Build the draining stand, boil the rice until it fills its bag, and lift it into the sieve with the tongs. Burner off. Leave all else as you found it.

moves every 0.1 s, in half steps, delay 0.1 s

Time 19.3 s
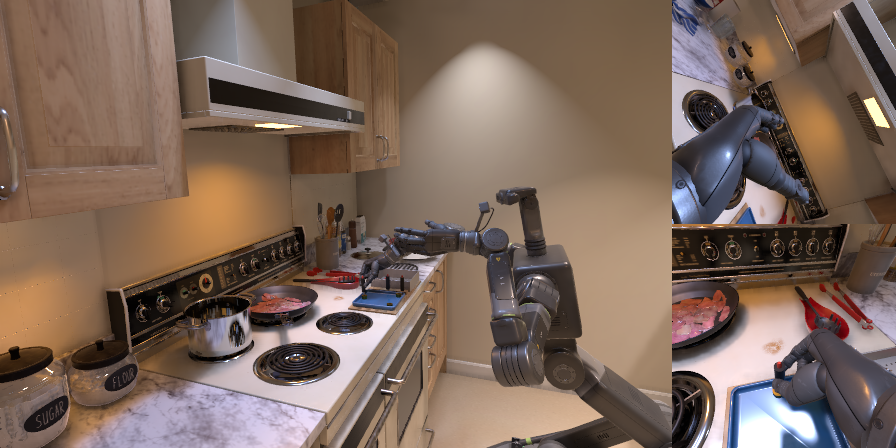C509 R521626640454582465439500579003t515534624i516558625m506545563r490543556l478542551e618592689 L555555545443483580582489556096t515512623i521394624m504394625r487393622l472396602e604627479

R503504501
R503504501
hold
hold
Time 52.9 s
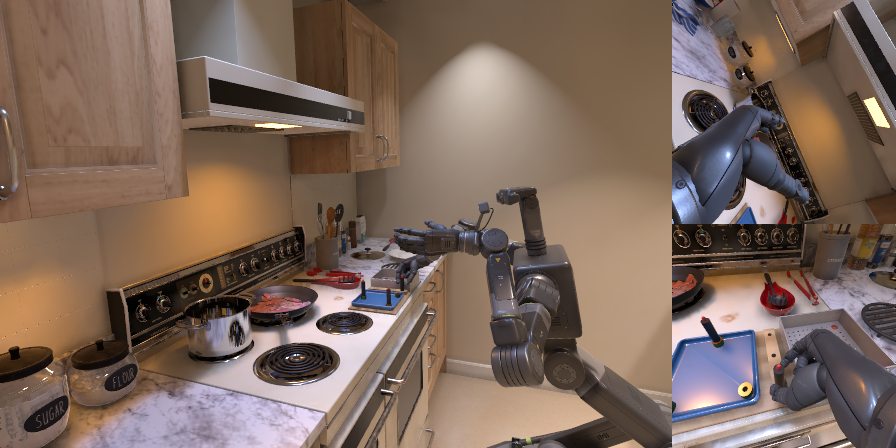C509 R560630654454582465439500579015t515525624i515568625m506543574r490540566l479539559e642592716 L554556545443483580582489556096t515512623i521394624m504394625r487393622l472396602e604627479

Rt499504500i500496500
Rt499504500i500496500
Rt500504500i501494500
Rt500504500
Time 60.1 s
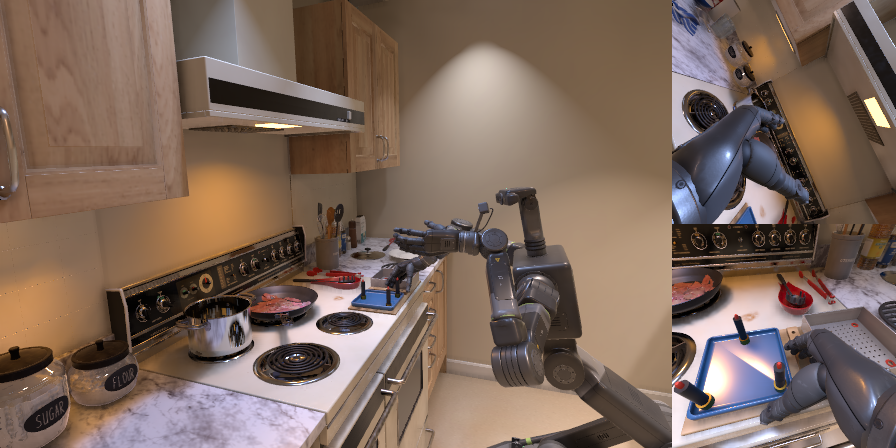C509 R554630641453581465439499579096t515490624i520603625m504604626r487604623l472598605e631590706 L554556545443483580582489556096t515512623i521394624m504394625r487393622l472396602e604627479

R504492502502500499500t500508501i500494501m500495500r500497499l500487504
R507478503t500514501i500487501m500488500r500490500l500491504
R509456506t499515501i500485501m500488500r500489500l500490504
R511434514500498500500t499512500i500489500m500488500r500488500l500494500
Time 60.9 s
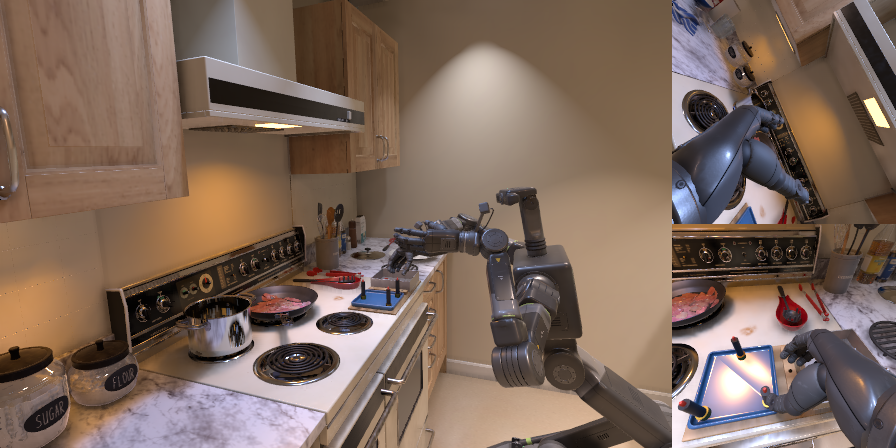C509 R554616650457582462433500575053t515514625i521581626m504582625r488585622l473579609e638586710 L554556545443483580582489556096t515512623i521394624m504394625r487393622l472396602e604627479

R466502602500472500500t500509500i500489500m500488500r500488500l500495500
R467506600500472500500t500502500i500494500m500495500r500493500l500497500
R467504600500472500500t500503500i500497500m500496500r500494500
R467504600500472500500t500502499i500497499
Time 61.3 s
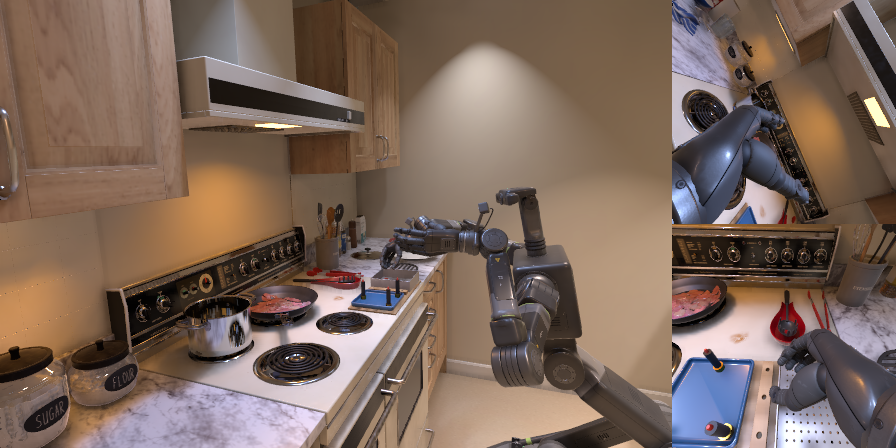C509 R547617670466582454420501560033t515522625i521569626m504571625r488572622l473572609e647593720 L554556545443483580582489556096t515512623i521394624m504394625r487393622l472396602e604627479

R469504596501474502500t501513497i500492498m500496499
R472506589501474502500t500501500i500499500m500499500
R477504575501478502500t501509498i500496499m500497499
R483502553500484500500t500496501i500504501m500501500
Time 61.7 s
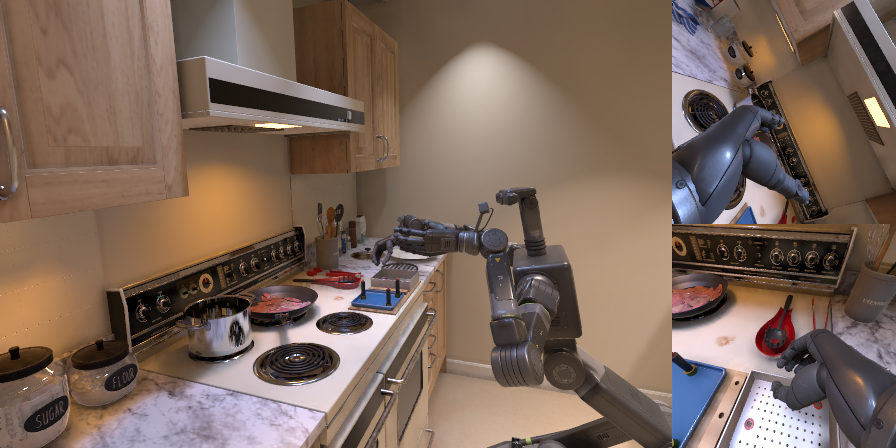C509 R540618689476582448410501544023t515529623i521565625m504568625r488569622l473571609e649600722 L554556546443483580582489556096t515512623i521394624m504394625r487393622l472396602e604627479

R491500531502492499500
hold
hold
R502498499501500502500
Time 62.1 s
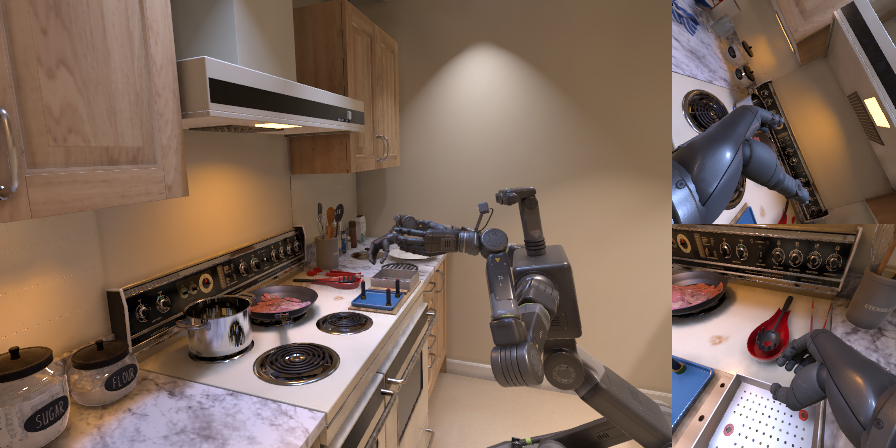C509 R538618695479582447408501539027t515526624i521568625m504569625r488569622l473571609e646601721 L554556545443483580582489556096t515512623i521394624m504394625r487393622l472396602e604627479

R503498501
R503500501t500501500i500498500m500498500r500497500l500498500
R502508499t500503500m500499500r500496500l500496500
R501520497t501518495i500490497m500496499l500496500
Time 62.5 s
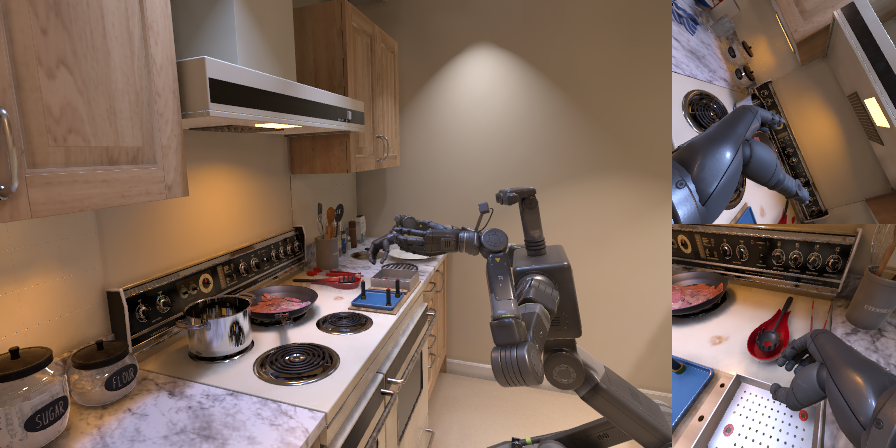C509 R538618695478582448408500539026t515526624i521567625m504568625r488568622l473570609e647602721 L554556545443483580582489556096t515512623i521394624m504394625r487393622l472396602e604627479

R501534497t500502500i500498500m500497500
R500542496t501512497i500493498m500496499e502512503
R500546496t499492503i500504502m500500501
R500544496t500504499i500498499m500499499
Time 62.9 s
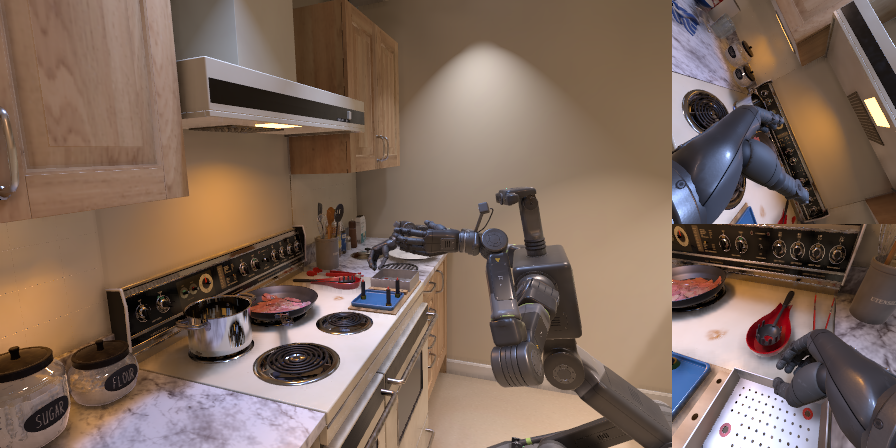C509 R537626694479582448408500539010t516537622i521560624m504564624r488565622l473567609e647604722 L554556546443483580582489556096t515512623i521394624m504394625r487393622l472396602e604627479

R501540495t499492502i500504501m500500501
R500528496
R501514497
R502504499
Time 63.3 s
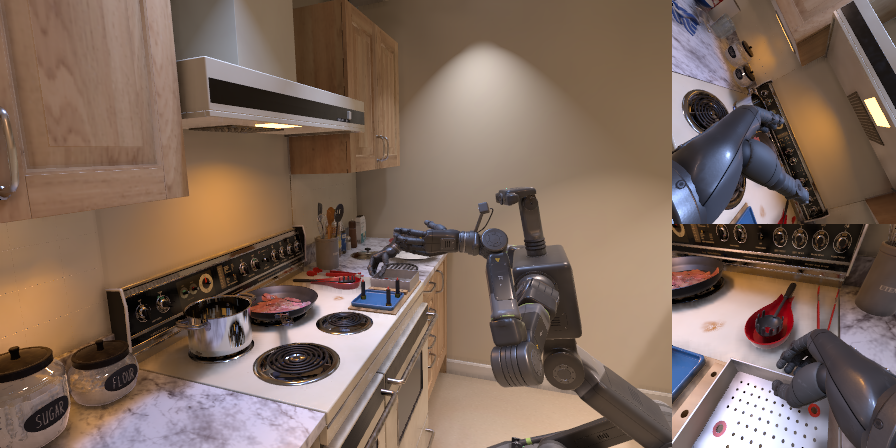C509 R537634693478582448408500539018t515531624i521564625m504564625r488565622l473567609e647607722 L554556546443483580582489556096t515512623i521394624m504394625r487393622l472396602e604627479

hold
hold
hold
Rt500505500i500496500m500495500r500494500l500495500
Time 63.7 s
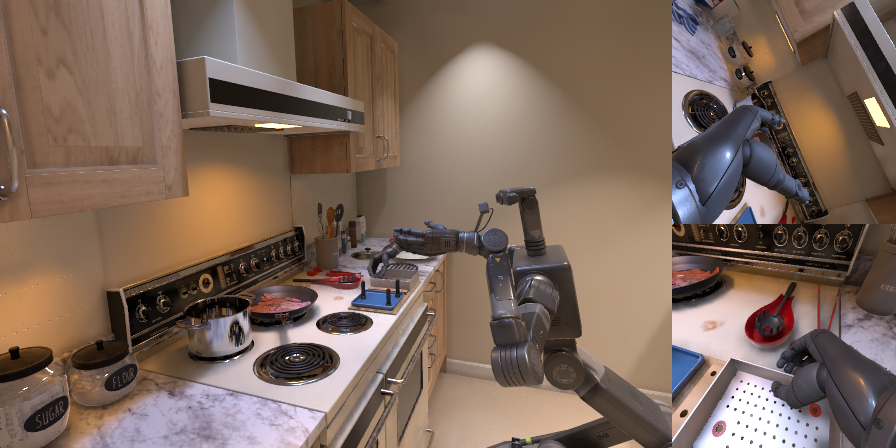C509 R537634693478582448408500539020t515529624i521564625m504564625r488565622l473567609e647608722 L554556545443483580582489556096t515512623i521394624m504394625r487393622l472396602e604627479

hold
Ri500496500m500495500r500494500l500495500
Rt500504500i500496500m500495500r500494500l500495500
Rt500503500i500496500m500495500r500494500l500495500
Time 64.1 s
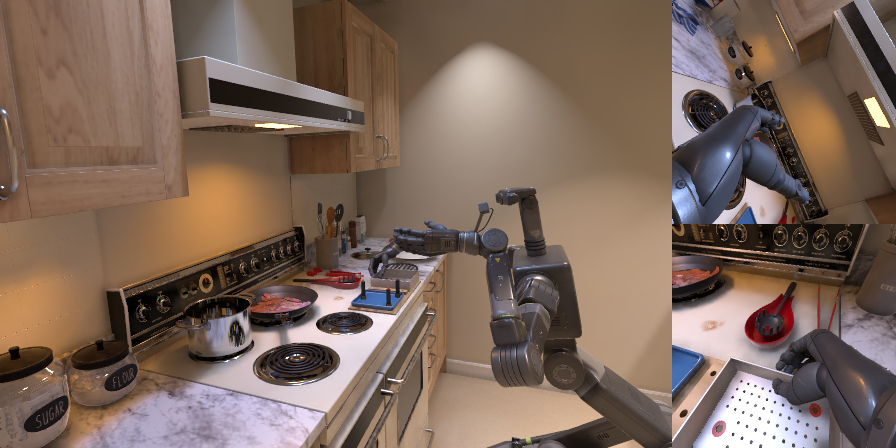C509 R537634693478582448408500539010t515534624i521560625m504559625r488559622l472562609e647608722 L554556545443483580582489556096t515512623i521394624m504394625r487393622l472396602e604627479

Rt500504500i500496500m500495500r500494500l500495500
Rt500504500i500496500m500494500r500495500l500495500
Rt500504500i500496500l500495500
Rt500499500i500495500m500499499r500499499
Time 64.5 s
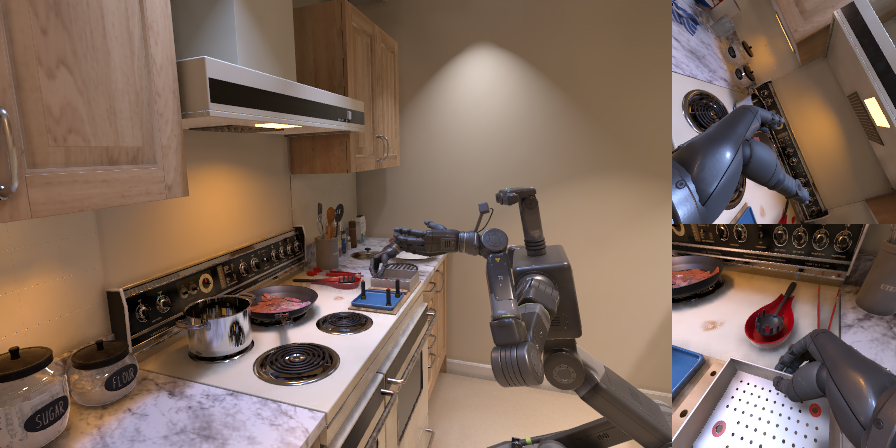C509 R537634693478582448408500539002t515537625i521555625m504553626r487553622l472555609e647608722 L554556545443483580582489556096t515512623i521394624m504394625r487393622l472396602e604627479

R503498501t501507498i500496499m500497498r500497499l500497500
Rt503528487i499488494m500492495r501495498l500497500
Rt506544474i498480488m501487493r501494497
Rt508548467i498476486m501485492r502492496l502497499
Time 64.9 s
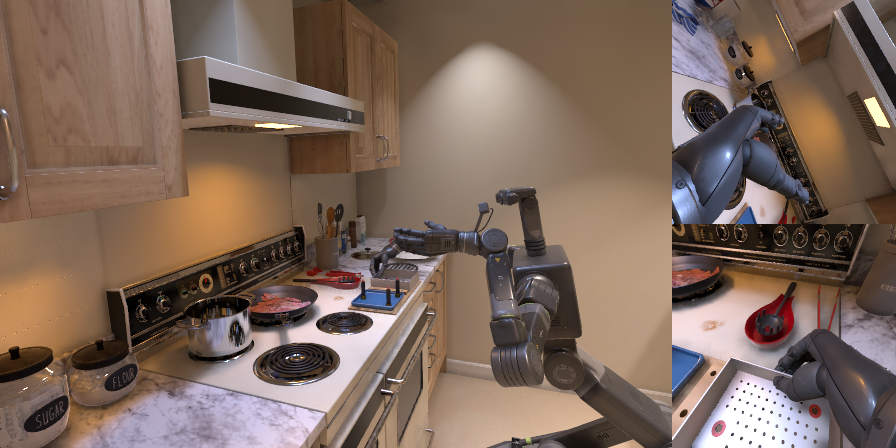C509 R537634693479582448408500538000t515539624i521552624m504552625r487552622l472551609e647608722 L554556545443483580582489556096t515512623i521394624m504394625r487393622l472396602e604627479

Rl502497499
Rt507546468r501494497
Rm499485491l500499500
hold
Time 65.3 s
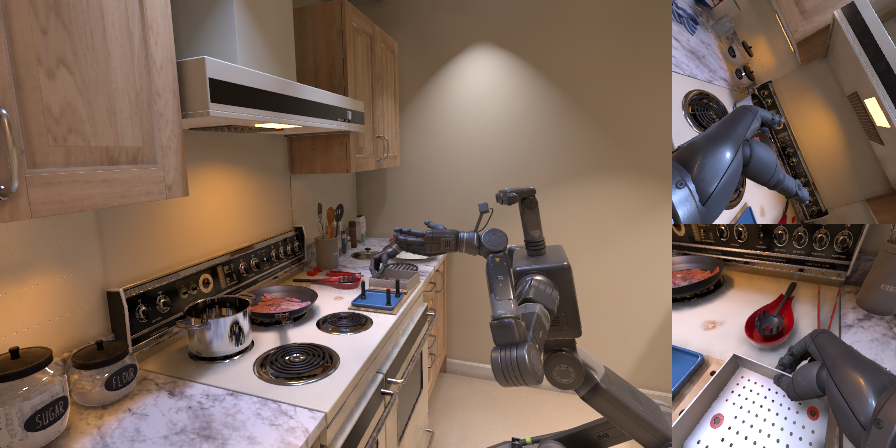C509 R537634693478582448408500538000t516540624i521552624m506551625r488550621l473549609e647608722 L554556546443483580582489556096t515512623i521394624m504394625r487393622l472396602e604627479

hold
hold
hold
R503494501
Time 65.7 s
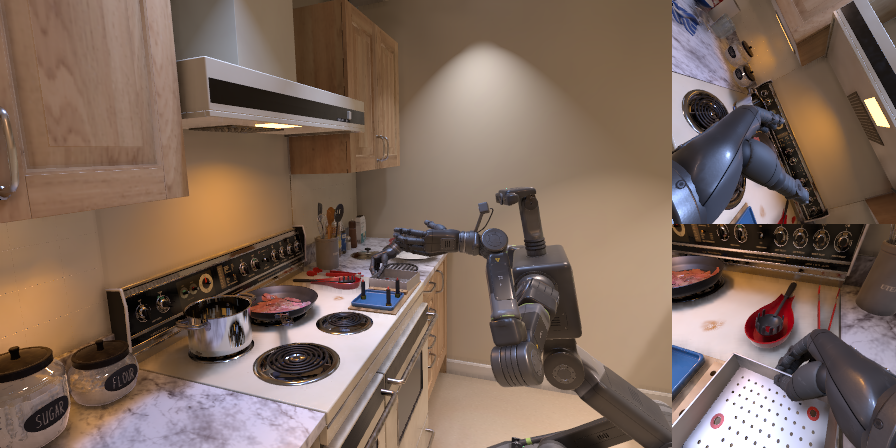C509 R537634693478582448408500538000t516540624i521552624m505551625r488550621l473549609e647608722 L554556546443483580582489556096t515512623i521394624m504394625r487393622l472396602e604627479

hold
hold
hold
R500480500498498497500
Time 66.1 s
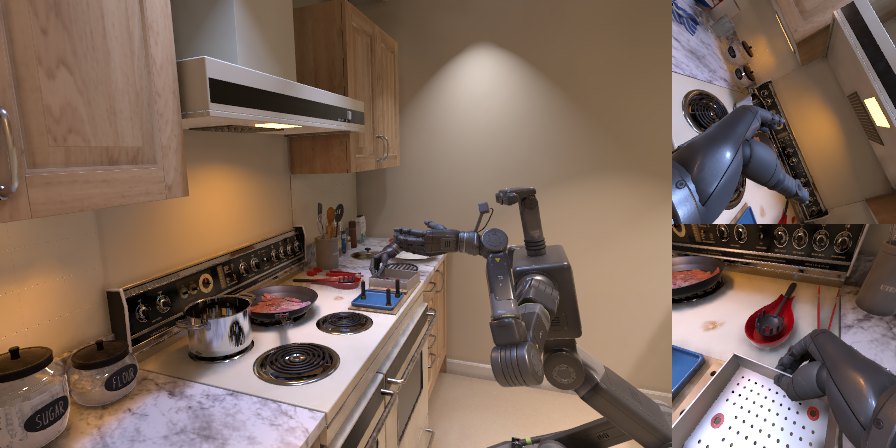C509 R537634693478582448408500538000t516540624i521552624m505551625r488550621l473549609e647608722 L554556546443483580582489556096t515512623i521394624m504394625r487393622l472396602e604627479

R500460500496494493500
R498432501494490487500
R499412503492490484500
R500402493490494483500
